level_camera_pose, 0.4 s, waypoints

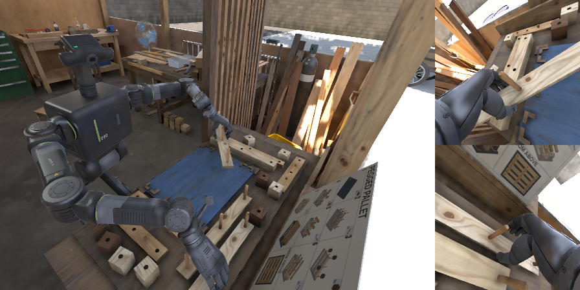R 18 664 290, 0 100 -1, 80 0 -60, 57, tips 15 11 124, 21 83 126, 4 83 125, -12 83 122, -27 85 109. L 54 611 939, 3 100 -6, -99 2 -10, 45, tips 15 -18 124, 20 -77 125, 4 -77 125, -13 -77 121, -27 -74 109. Base. Camera 726, 3 58 82, 100 -5 0
R504666323500600499580500440057t500500500i500500500m500500500r500500500l500500500 L513653485503600494401502490045t500500500i500500500m500500500r500500500l500500500 B500500500

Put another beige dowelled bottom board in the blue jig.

R504666323500600499580500440056 L489655466503600491406506535029t500476495i500513498m500507498r500504499
